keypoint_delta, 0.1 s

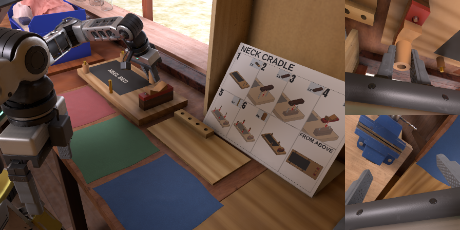R -191 362 358, 0 100 0, 8 0 100, 110. L -61 480 952, 28 91 30, -73 0 69, 24. Base. Camera 1517, 1 56 83, 100 -1 0

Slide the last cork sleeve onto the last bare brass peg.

R500500500 L481499505518500483483500517 B500500500
